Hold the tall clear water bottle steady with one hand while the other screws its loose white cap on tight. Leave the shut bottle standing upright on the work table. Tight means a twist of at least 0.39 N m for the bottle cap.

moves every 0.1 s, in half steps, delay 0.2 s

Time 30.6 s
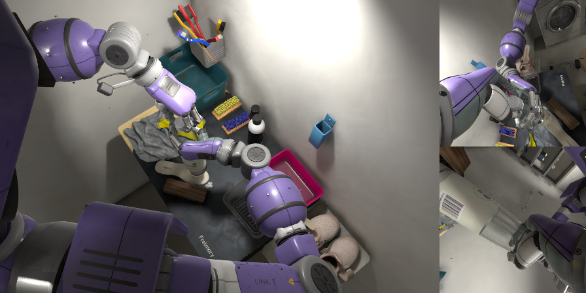C564 R466679355453505588412500453004t514537620i521561622m505550622r488558621e529658256 L469663348499600502411498546023t518472624i525434626m505435625r490457555e376615353

Lt490469487i496519493m501517492
Lt495487496i498508498m501507497
Lt500501500i501500500m500499500
Li501499500
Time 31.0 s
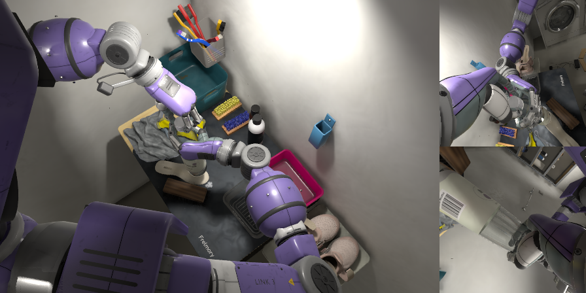C564 R466679355453505588412500453004t514537621i521561622m505550622r488556620e529658256 L469663348499600502412498547023t518472624i525434626m505435625r490457555e376615353

Lt498501500i500499500m500498500
Lt499502500i499499500m500498500
Lt499504500i499497500m500496500r500500501
Lt498509500i499492499m501489500r500502505
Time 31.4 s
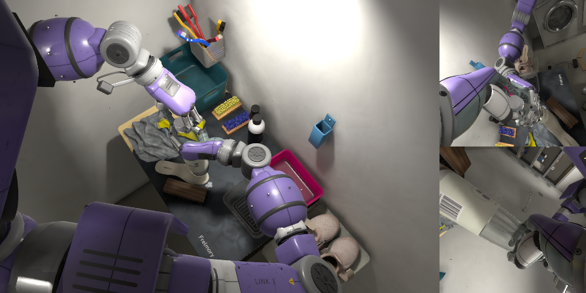C564 R466679355452505588412500452004t514537621i521561621m505550622r488556619e529658256 L469662348498600503412497548028t519474624i526431626m505433626r490457555e377615353

Rt505520492 Lt497508500i498491498m501487499r500501505
Li498494499m502491499r500501505
Li499499500m501499500r500501505
Lt499501500r500501505
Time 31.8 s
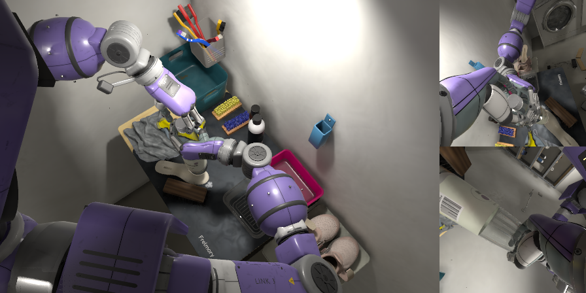C564 R466679355452504587413500452004t515537621i521561621m505549621r488556619e529658257 L469663348498600503412497548044t517482624i524423625m505423625r490458559e377615353

Lm500503500
L500496500i500501500r500501502
L500490500m500501500
L500480498
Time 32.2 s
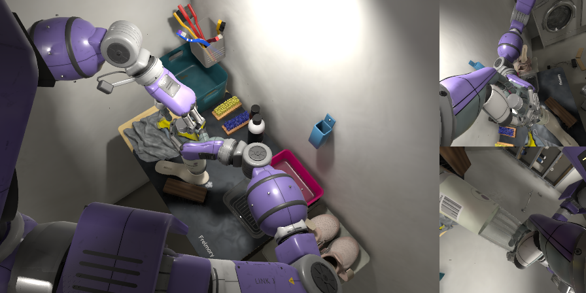C564 R466679355451504587413500451003t515537621i521561621m505549621r488556619e529658257 L469663348497600503412497548047t515484624i523422625m506422625r490459565e377615353

L499472494
R504498500500504500500 L497468484e498476502
R508498501502510500500 L493468472e490474501
R518494500504520500500 L490476457e488480501
